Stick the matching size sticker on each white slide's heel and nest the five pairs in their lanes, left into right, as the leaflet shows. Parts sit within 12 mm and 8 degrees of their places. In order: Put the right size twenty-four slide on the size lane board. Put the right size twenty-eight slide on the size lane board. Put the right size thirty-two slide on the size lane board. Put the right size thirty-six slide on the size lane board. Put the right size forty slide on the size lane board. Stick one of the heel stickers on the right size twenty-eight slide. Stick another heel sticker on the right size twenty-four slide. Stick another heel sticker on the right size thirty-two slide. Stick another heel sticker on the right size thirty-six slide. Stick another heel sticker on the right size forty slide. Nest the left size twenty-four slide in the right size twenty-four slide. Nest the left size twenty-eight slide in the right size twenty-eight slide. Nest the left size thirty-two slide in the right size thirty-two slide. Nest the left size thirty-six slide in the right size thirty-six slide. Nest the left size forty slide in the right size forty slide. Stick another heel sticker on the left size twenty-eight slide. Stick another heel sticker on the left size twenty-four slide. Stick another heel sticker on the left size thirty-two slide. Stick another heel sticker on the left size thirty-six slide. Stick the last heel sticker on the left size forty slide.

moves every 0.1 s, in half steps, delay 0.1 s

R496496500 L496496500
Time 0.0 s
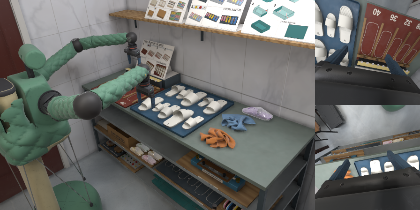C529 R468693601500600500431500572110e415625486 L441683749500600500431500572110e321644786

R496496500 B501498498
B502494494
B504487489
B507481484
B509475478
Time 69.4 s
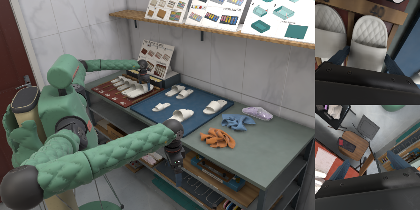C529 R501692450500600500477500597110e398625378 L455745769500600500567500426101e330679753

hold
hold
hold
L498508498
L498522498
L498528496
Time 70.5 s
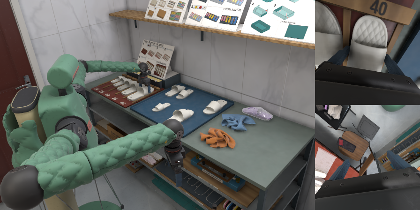C529 R501692450500600500478500597110e398625378 L455752768500600500567500426101e331679753

hold
hold
hold
L498466498
L498432498
L502402500502506496500
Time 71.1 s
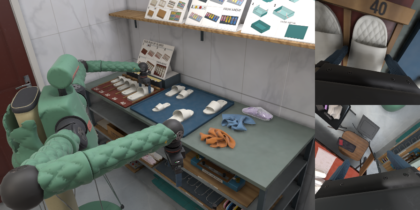C529 R501692450500600500478500597110e398625378 L455747768500600500567500426110e330679753

L506392502508518492500
L513414509519538485500
L519450511527554480460
Re510504499 L523474511531560480460e476504495
L523482513537562480460
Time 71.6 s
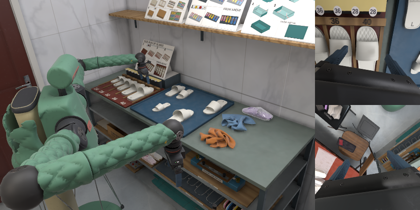C529 R501693450500600500478500597110e398626378 L458727771514598513541506409107e325677752

L527488516545568481460
L523494513545560487462
L521496513547556491500
L523498511549554493500
L525500514554552495500
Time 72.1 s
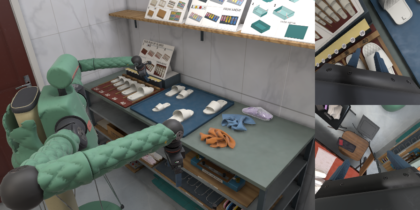C529 R501692450500600500478500597110e398626378 L465725775537586534495539408036e318678750

L525502516554548497500
L529508520556546499500
L533512522554540501500
L533518522540526500500
L527522520524514499500
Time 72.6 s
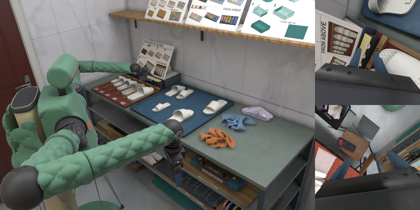C529 R501692450500600500478500597110e398626378 L473728780557564552461577449036e316677750

L515512513512506501500
L504500504504502500500
hold
hold
hold
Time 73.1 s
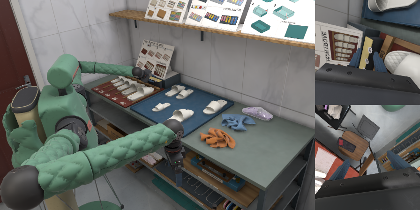C529 R501692450500600500477500597110e398626378 L477731783560558555457582461036e319678750

hold
L506504506
L511512513
L511512511
L508506508
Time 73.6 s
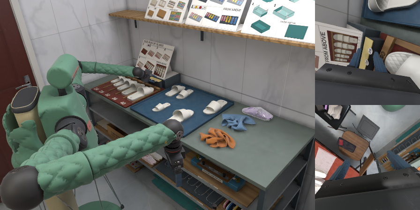C529 R501693450500600500478500597110e398626378 L479733785560558555457582461036e322678751

L502500504
L500498502
hold
L498496498500500500464
L498496498
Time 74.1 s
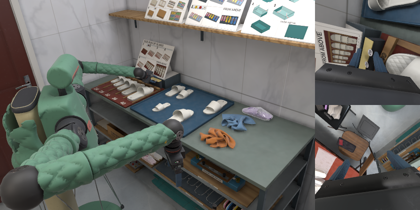C529 R501692450500600500478500597110e398626378 L479734786560558555457582461036e322678751

hold
hold
hold
hold
hold
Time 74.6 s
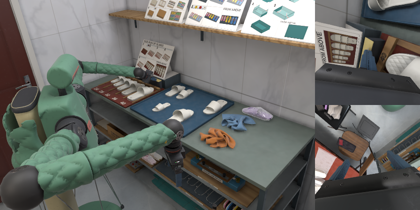C529 R501692450500600500478500597110e398626378 L479734786560558555457582461000e322678751

hold
hold
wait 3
L486470493
L469448490500500500510e470500494
L436452504498500502500e441500484
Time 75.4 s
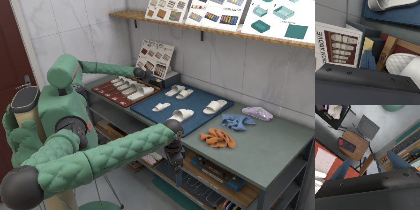C529 R502693450500600500477500597110e398626378 L479732786560558555457582461000e321678751

L406472524494500506500e421496477
L385486541492500508500e410490469
L377496549493500510500e410490465
L377498551493500510500e412488461
L381498549492500508500e418484459
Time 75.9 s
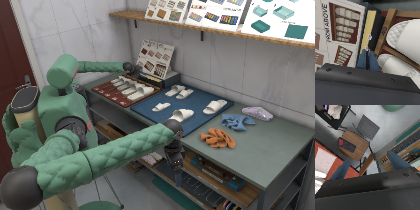C529 R501692450500600500478500597110e398626378 L453726793557564552453577457010e298676743

Re506500500 L379498549491500510500e422484457
L379496547491500510500e428484458
L375494549491500510500e431482456
L375498549491500510500e440484458
L377496551494500508500e444484459
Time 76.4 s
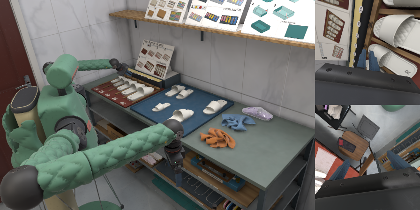C529 R501692450500600500478500597110e399625378 L416726808551573546446569451010e273671728

L383500549494500508500e454484463
L399518548494500508500e471492476
L425540544494500508500e487502489
L466560534e510508509
L496574526e523508519
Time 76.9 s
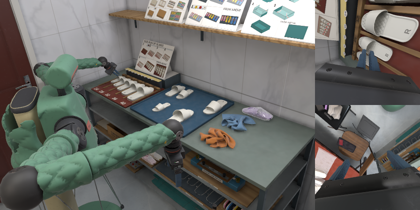C529 R501692450500600500478500597110e399626378 L392731820546578542442562447010e266669722

L513566517e529510524
L511554511e525508520
L506528504e517504513
Le506504504
hold
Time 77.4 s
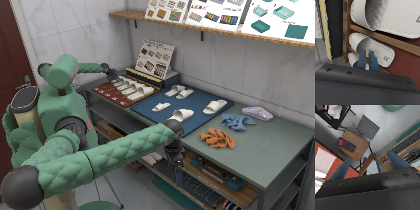C529 R502692450500600500477500597110e399626378 L393747825546579541442562447010e271672727

hold
hold
hold
hold
L500496498
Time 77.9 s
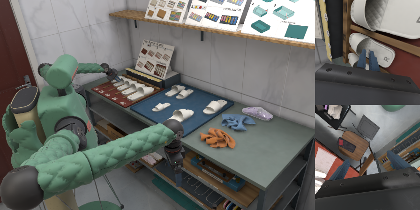C529 R501692450500600500478500597110e399626378 L393747825546579541442562447010e272672727

hold
hold
hold
L492502492493500510500
L487506487485500517500
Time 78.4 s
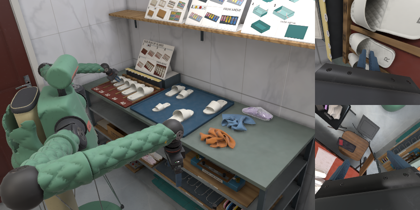C529 R501692450500600500478500597110e399626378 L393747825546579541442562447010e272672727

L485508485481500523500
L485508485478500525500
L487506485474500529500
L487504487472500530500e550498533
L491504489472500530500e556502535
